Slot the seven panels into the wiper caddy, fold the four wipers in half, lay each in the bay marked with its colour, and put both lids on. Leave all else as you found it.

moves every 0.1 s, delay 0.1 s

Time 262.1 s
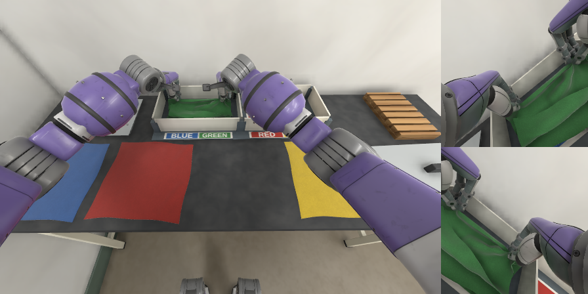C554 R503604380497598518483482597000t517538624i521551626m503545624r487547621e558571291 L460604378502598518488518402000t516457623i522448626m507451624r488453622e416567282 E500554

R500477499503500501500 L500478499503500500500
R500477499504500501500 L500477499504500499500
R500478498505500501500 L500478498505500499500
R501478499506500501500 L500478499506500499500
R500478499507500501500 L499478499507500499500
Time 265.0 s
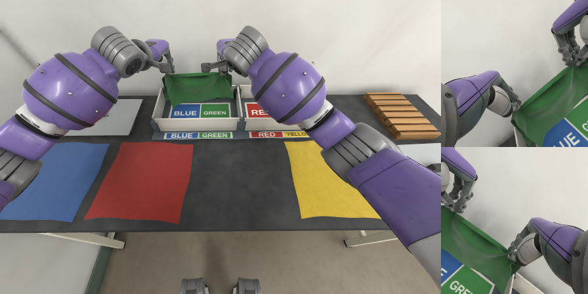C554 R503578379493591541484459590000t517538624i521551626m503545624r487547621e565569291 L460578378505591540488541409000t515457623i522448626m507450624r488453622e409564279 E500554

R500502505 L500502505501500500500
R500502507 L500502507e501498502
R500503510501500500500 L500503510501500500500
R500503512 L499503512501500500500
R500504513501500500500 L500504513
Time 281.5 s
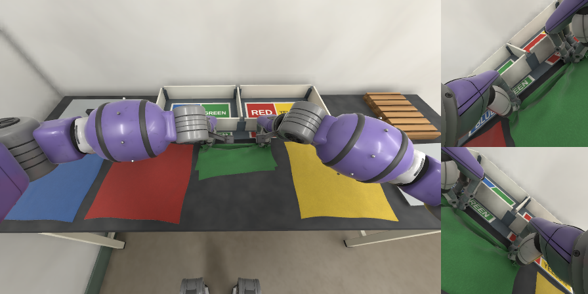C554 R535615335500600500482500598000t517538624i521552626m503545624r487547621e602569268 L493615334499600501487501401000t515456623i522448626m507450625r488453622e417559287 E500554

Lt501496498i498502497m498497499r499489501
Lt500510501i497490500m499490500r500491500
Lt499513502i496487501m499490500r500489500
Lt500513502i498490500m499492500
Lt500505501i500496500m499497500
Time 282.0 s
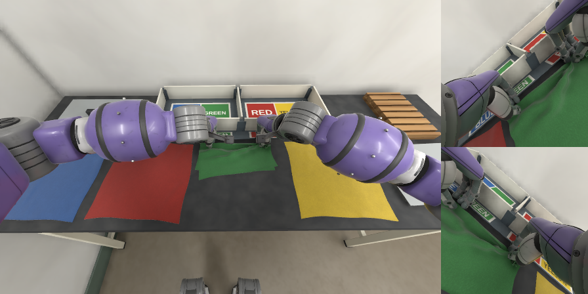C554 R535615335500600500482500598000t517538624i521552626m503545624r487547621e602569268 L493615334499600501487501401011t515465624i521440625m505440625r487441622e417559287 E500554

Li500499500m500500501
Lt500499500i500501500
L500500500497500500500m500501500
L500499501493500500500i500501500e503493505
L500498503488500501500
L501498503483500502500
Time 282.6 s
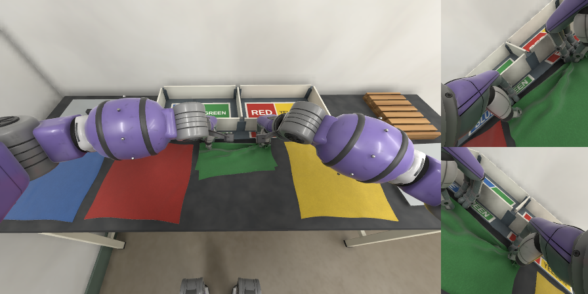C554 R535615335500600500482500598000t517538624i521552626m503545624r487547621e602569268 L493615334499600497487497401014t515468624i521439625m504439625r487438622e418558288 E500554

L501497503482500502500
L501497503482500502500
L500497503485500502500
L500499501489500501500
L500499501
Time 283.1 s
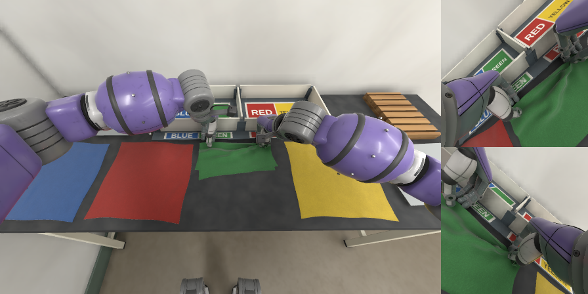C554 R535615335500600500482500598000t517538624i521552626m503545624r487547621e602569268 L493613334496595470488469406014t515468624i521439625m504439625r487438622e424554292 E500554

hold
hold
L499500500500500501500t500503500i500497500m500495500r500497500
L499499499499500501500t500509500i500491500m500488500r500491500
L499498498t500510500i500490500m500485500r500490500
L499497498m500487500
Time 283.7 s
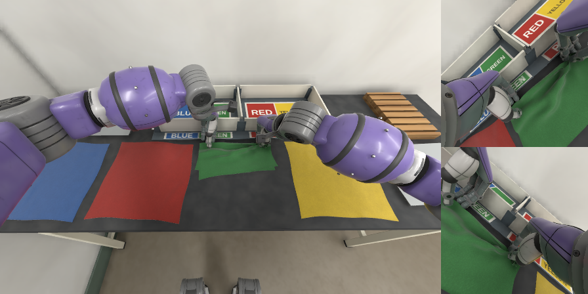C554 R535615335500600500482500598000t517538624i521552626m503545624r487547621e602569268 L493613333495593463488463408021t515471624i521435625m504435625r487434622e425554293 E500554

Lm500491500
L499498501
hold
Lm500497501
L499499502501499501500m500498501
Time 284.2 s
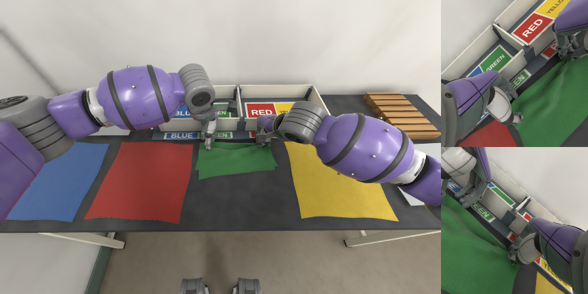C554 R535615335500600500482500598000t517538624i521552626m503545624r487547621e602569268 L493612332495592462488462408037t515478624i521428625m504425625r487427622e424554293 E500554

L499500502503499500500m500499501
L500501501506500500500m499500500
L499502499511500499500m499500500e490500496
L499503498515500498500m499501500
L499503496517500497500
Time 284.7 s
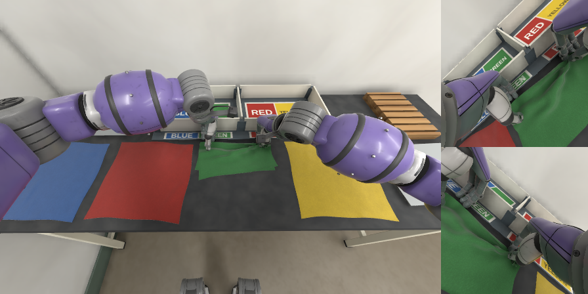C554 R535615335500600500482500598000t517538624i521552626m503545624r487547621e602569268 L492613332496596472488472405037t515478624i521428625m504425626r487427622e423554292 E500554

L500504495516500497500m500503500
L500504496516500498500
L500504497515500498500
L500503497512500498500
L500503498509500499500
